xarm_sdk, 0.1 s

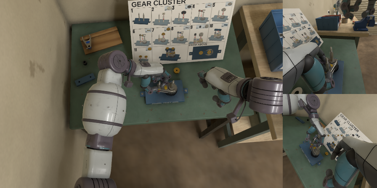R 575 -149 1059, -1 0 -100, 96 29 -1, 20, tips 25 30 134, 26 86 135, 9 54 93. L 685 -3 919, -43 -22 -88, -32 94 -8, 3, tips 24 -41 133, 27 -72 136, 9 -55 79. Camera 369 153 1849, 32 -8 -95, -26 -97 -1
right.set_servo_cartesian([575.3, -148.6, 1059.1, -179.6, 0.1, 106.6])
right.set_gripper_position(144)
right.move_thumb(24.7, 29.8, 133.6)
right.move_index(25.5, 86.4, 135.3)
right.move_middle(8.5, 54.5, 92.9)
left.set_servo_cartesian([685.0, -3.4, 918.8, -175.0, -28.1, -163.7])
left.set_gripper_position(18)
left.move_thumb(23.7, -40.6, 133.2)
left.move_index(26.9, -71.7, 135.6)
left.move_middle(8.7, -55.4, 79.0)

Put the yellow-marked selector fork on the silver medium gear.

right.set_servo_cartesian([575.3, -148.5, 1059.4, -179.6, 0.1, 106.6])
right.set_gripper_position(147)
right.move_index(25.6, 86.2, 135.2)
right.move_middle(8.5, 54.5, 93.1)
left.set_servo_cartesian([685.0, -3.3, 916.5, -174.9, -28.0, -163.7])
left.set_gripper_position(0)
left.move_thumb(25.8, -52.6, 128.1)
left.move_index(29.1, -59.8, 128.6)
left.move_middle(9.1, -55.2, 79.0)
